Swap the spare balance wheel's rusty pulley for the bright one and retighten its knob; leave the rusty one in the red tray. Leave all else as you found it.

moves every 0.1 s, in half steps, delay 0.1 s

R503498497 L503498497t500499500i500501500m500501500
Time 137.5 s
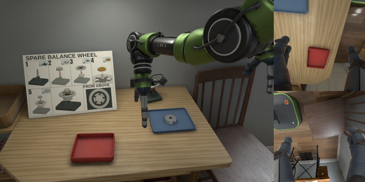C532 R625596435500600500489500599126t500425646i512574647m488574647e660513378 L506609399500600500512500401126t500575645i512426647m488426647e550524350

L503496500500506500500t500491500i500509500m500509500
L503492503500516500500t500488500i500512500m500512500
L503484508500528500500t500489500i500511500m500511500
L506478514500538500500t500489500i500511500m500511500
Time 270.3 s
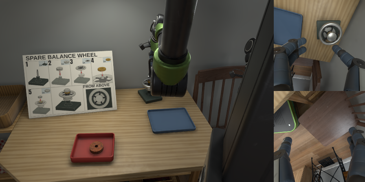C532 R622626444500600500537500593126t500425646i512574647m488574647e626543378 L523604480500600500471500596059t500539646i512463647m488462647e523566378

hold
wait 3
L501502498
hold
hold
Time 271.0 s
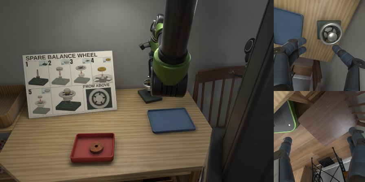C532 R622626444500600500537500593126t500425646i512574647m488574647e626543378 L523604480500600500471500596059t500539646i512463647m488462647e523566378

L501500498
hold
hold
hold
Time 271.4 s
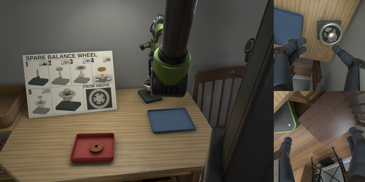C532 R622626444500600500537500593126t500425646i512574647m488574647e626543378 L523604480500600500471500596059t500539646i512463647m488462647e523566378

hold
hold
hold
hold
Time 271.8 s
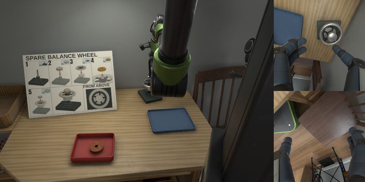C532 R622626444500600500537500593126t500425646i512574647m488574647e626543378 L523604480500600500471500596059t500539646i512463647m488462647e523566378

done
